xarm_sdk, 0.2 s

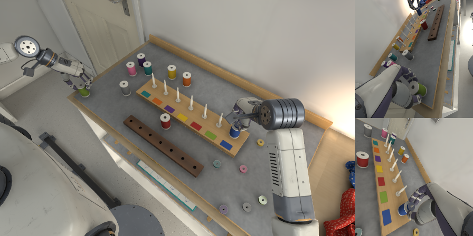R 572 -182 108, -1 2 -100, 71 71 1, 21, tips 14 28 125, 25 64 126, 6 64 125, -10 43 56, -22 41 51. L 365 425 57, 0 0 -100, -71 70 0, 33, tips 15 -23 125, 24 -71 125, 6 -70 125, -10 -40 66, -22 -40 60. Camera 167 -262 672, 43 37 -82, 63 -78 -2
right.set_servo_cartesian([572.2, -181.5, 108.1, 179.7, -1.0, 134.9])
right.set_gripper_position(187)
right.move_thumb(14.2, 27.6, 124.6)
right.move_index(24.6, 63.8, 126.1)
right.move_middle(5.6, 63.6, 125.3)
right.move_ring(-10.0, 43.3, 55.6)
right.move_little(-21.8, 41.5, 51.1)
left.set_servo_cartesian([364.9, 425.3, 56.7, 179.8, 0.0, -134.8])
left.set_gripper_position(290)
left.move_thumb(15.3, -22.7, 124.6)
left.move_index(23.7, -71.3, 124.9)
left.move_middle(5.9, -69.6, 125.2)
left.move_ring(-9.9, -39.9, 66.1)
left.move_little(-21.7, -39.5, 59.6)

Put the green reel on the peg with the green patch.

right.set_servo_cartesian([572.3, -182.5, 119.1, 179.6, -1.0, 135.0])
right.set_gripper_position(313)
right.move_thumb(14.3, 21.5, 123.7)
right.move_index(23.6, 72.8, 125.1)
right.move_middle(5.5, 71.5, 124.8)
right.move_ring(-10.0, 39.3, 59.6)
right.move_little(-20.8, 38.5, 54.1)
left.set_servo_cartesian([365.0, 425.3, 56.8, 179.8, 0.0, -134.8])
left.set_gripper_position(241)
left.move_thumb(14.3, -22.7, 124.6)
left.move_index(23.7, -67.2, 125.9)
left.move_middle(5.9, -64.6, 125.2)
left.move_little(-21.5, -39.5, 59.7)
